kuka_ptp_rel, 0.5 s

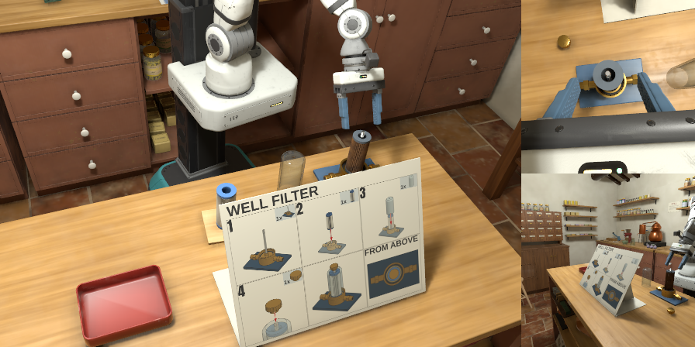R joints -15 6 118 -33 30 -126, 573 76 183, 53 -14 -84, -24 -97 0, 72. Torso joints 383. Camera 1261 -674 956, -59 40 -70, 51 86 6

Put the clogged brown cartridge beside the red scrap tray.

PTP_REL {A1 0.60, A2 3.31, A3 0.89, A4 -4.08, A5 -3.70, A6 4.19}
GRIP(64.2)
